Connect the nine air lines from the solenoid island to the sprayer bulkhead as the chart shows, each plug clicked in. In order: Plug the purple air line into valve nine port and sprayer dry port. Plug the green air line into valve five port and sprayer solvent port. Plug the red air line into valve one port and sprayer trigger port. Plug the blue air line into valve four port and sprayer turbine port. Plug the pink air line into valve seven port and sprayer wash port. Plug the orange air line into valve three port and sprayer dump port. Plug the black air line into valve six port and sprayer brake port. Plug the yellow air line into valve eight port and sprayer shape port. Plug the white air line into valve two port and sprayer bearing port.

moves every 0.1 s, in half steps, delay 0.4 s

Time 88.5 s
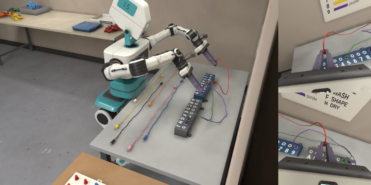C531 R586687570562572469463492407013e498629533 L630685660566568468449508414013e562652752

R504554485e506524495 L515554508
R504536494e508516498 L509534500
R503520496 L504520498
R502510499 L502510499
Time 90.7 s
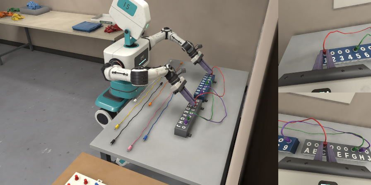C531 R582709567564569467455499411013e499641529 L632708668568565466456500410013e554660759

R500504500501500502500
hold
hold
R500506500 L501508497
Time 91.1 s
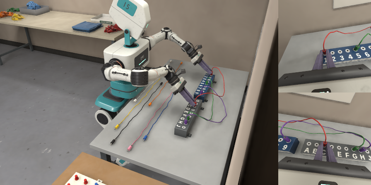C531 R582710567564570467455499411013e500641529 L632708668568565466456500410013e554660759

R500512500 L501512497
R500516500 L501516497
R500522500 L502522499499500503500
R500526500 L502526499
R502530499 L501530497
R502528499 L501526497
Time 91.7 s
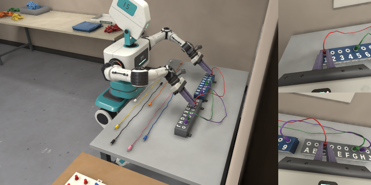C531 R582710567564569467455499411013e500642529 L631709668569564466456501410013e554660759

hold
R502522499 L501518497
R502514499 L501512497
R502506499e498492501 L501504497
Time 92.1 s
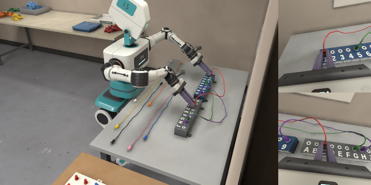C531 R581711567565568467455499411013e500643529 L631710668570563466456500410013e554661759

R502500499e496488500 L501498497
L501496497
R500498500
hold
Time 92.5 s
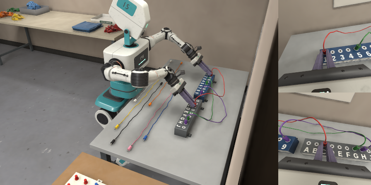C531 R582711567564569467455499411013e500642529 L632710668569564466456500410013e554661759

hold
L499498498
L499498498500500500515
L499500498500500500510
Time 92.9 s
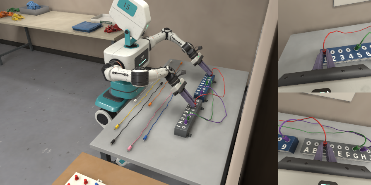C531 R582711567563570467455499411013e500641529 L632710668568566467456500410013e554661759

hold
hold
hold
hold
hold
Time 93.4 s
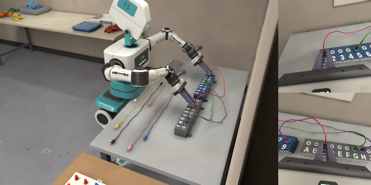C531 R582711567563570467455499411013e500641529 L632710668568565467456500410024e554661759

hold
R500498500500500500514
R500498500500500500507
hold
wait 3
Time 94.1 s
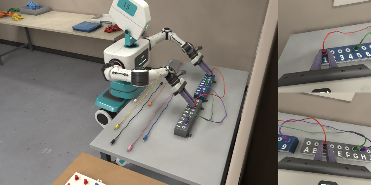C531 R582711567563570468455499411013e500641529 L632710668568566467456500410023e554661759

hold
R498496501
R498492501503498501480
R498492501
hold
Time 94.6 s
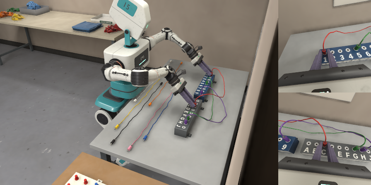C531 R582711567564570467455499411020e500641529 L631710668568566467456500410023e554661759

hold
hold
hold
R499502498
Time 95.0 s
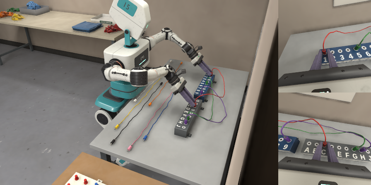C531 R581709567564571469456500410014e498640528 L631710668568566467456500410023e554661759

R499508498
R499514498
R499520498
R499526498
R501526497
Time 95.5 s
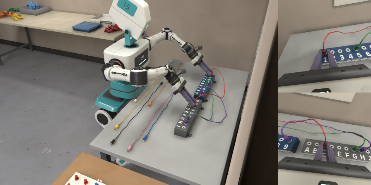C531 R581709567564570469456500410013e498641528 L631710668568565467456500410023e554661759

hold
R499520498
R499512498
R500504500 L502500499
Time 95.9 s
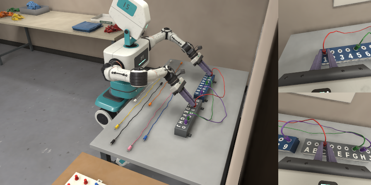C531 R581710567565569468456500410013e499641528 L631710668568565467456500410023e554661759

R500498500
R500496500
hold
hold
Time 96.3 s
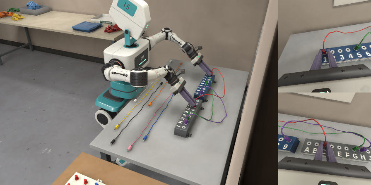C531 R581710567564570468456500410013e499641528 L631710668568566467456500410023e554661759

R500496500500500500515
R500496500499500498510
hold
hold
hold
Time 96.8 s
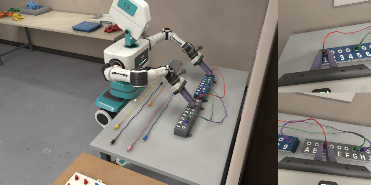C531 R581710567563571469456500410013e498641528 L632710668568566467456500410023e554661759

hold
R491494504 L491492504
R475476512e492478502 L475476512
R461460512497496504500 L461464517504504500500
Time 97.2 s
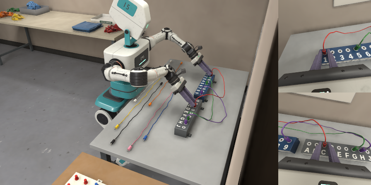C531 R581709567564570469456500410023e498641528 L631710668568565467456500410023e554661759

R457458508492488511500 L458460514512512501500
R460468500488480517500 L461466508521520501500
R465476493487476520500 L470476503524524499500
R471482487486476520500 L477482498525526501500
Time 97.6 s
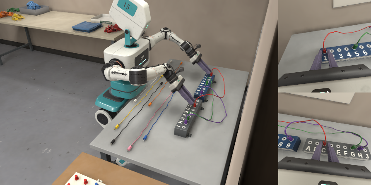C531 R575703569563571469459497409023e496637528 L625704671567566467454502411023e550661761

R475486486486474520500 L481484498528526502500
R475486486486474520503 L483486497527526500503
R474486484486474520500 L483488497525524501500
R477488485484474521504 L483488497525524501504
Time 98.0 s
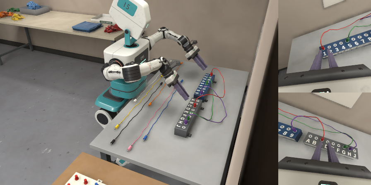C531 R568697567558577472477483404023e488632525 L619699671560573468438517423023e549660762

R479490484484474521500 L485488496527526500500
R478488482486474520500 L486488498527526500504e520480481
R478488482486474520500e479488499 L486488498527526500500e518476482
R478490482486474520503 L486488498527524500500
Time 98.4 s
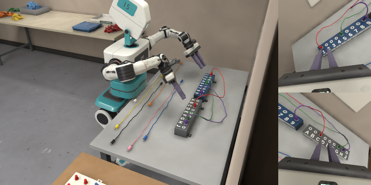C531 R563695564552582474498471404027e482630523 L615696671555578471426529439024e553658760

R478490482486476520500 L486490498526524503500
R478490482486474520500 L485490496525526501500
R478490482484474521500 L486488498527526500500
R478488482483474520500 L487488497527524500504
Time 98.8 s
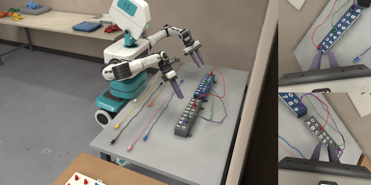C531 R557692560542587475526462411030e477628523 L612693670549585478415540466028e557653756

R479488479485474519500 L487488497527524500500
R479490479486474520503 L487488497525526501500
R479490479486474520500 L487488497525526501500
R479490479486474520504 L488490499527526500500
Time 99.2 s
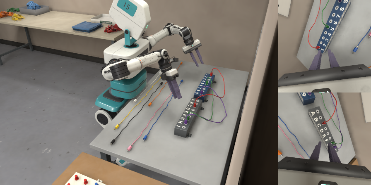C531 R553690556535589472546458422030e476627523 L609691670545588486411544489028e562649751

R479490479484474521500e498488505 L487488497527526500500
R479488479484476521500e496484506 L487488497527524500500
R480488481485476519500 L488488499527524500500
R480490481486474520500 L488488499525526501504
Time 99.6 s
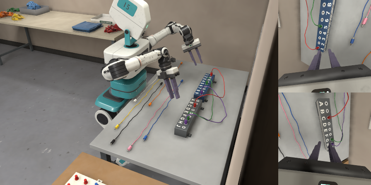C531 R548688552527591469568459439034e474626522 L606688669543590495411543516032e566644745

R479488479486474520503 L489488496525526501500e509474473
R479486479485474519500 L489488496527524500500
R479488479483474520500 L488486499527524500500
R480490478484474521500 L490488498525526501500
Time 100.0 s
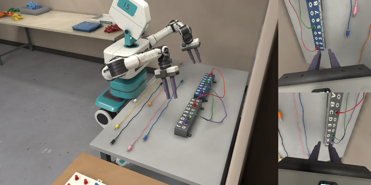C531 R543685547519591463584465458034e473624523 L603686669543590505417537542032e569639739

R480488478486474520500 L490488498525526501500e499468471
R480488478486474520500 L489486496527526500500e491452473
R479488479486474520503e487480511 L489484496527526500500e485448474
R481488480485476519500e484474512 L490486498525524501503e484452477
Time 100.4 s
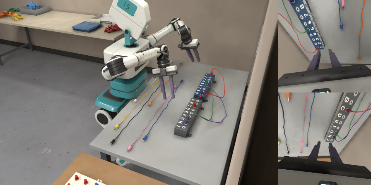C531 R539682543514588455595475481037e473623524 L601683668544589514427526564036e571634733

R484486481486478518500e485480510 L490488498523522502500e485458478
R486490485489482514500e487482509 L492490497518518500500e487468482
R491494491492486511500e489484510 L495494498512512501500
R496496495495492507500e494490505 L497496499507508501500
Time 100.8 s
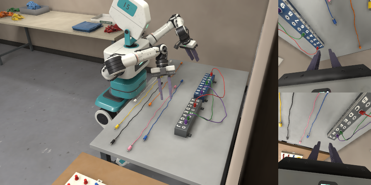C531 R534679537510584447600491505040e470620525 L598679668548584524444509582036e568624727

R498496496497496504500 L500496500504506500500e495488494
R498498496
L498500501502500499500
R500500500500500500500 L500502500
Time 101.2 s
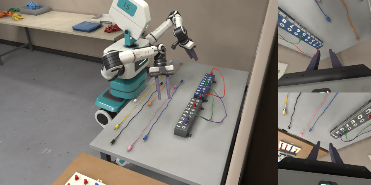C531 R532678535509582443599499514040e468617527 L597678667550582527451501587039e566619724

R500500500
hold
R500496500 L500496500
R500488500e500488500 L500486500e496486502
